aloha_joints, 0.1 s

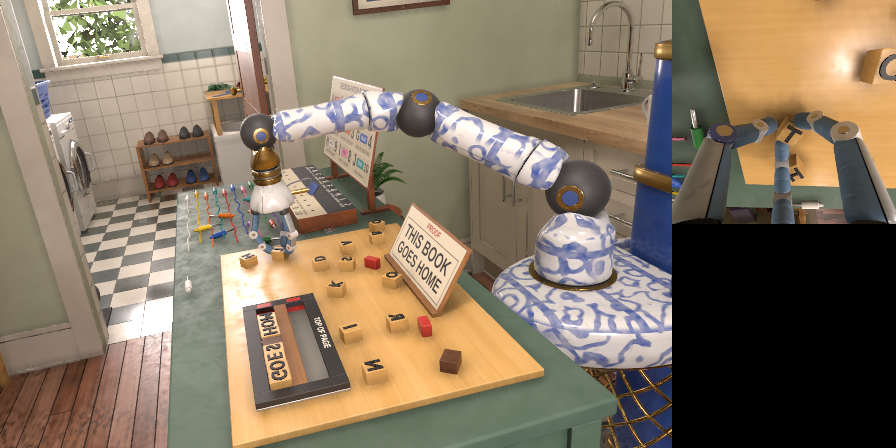R joints 48 63 64 57 -56 89 -57, 584 -234 38, -3 -5 -100, 51 86 -6, 25, tips 0 -17 145, 21 9 146, -21 9 146. Torso joints 413. Base. Camera 645 862 480, -16 -92 -35, -97 21 -11
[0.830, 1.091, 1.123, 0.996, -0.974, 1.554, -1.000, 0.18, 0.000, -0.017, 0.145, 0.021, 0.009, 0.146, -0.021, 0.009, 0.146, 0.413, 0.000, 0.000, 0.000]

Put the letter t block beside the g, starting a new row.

[0.827, 1.084, 1.124, 0.990, -0.969, 1.563, -1.003, 0.08, 0.000, -0.017, 0.145, 0.013, 0.007, 0.144, -0.013, 0.007, 0.144, 0.413, 0.000, 0.000, 0.000]
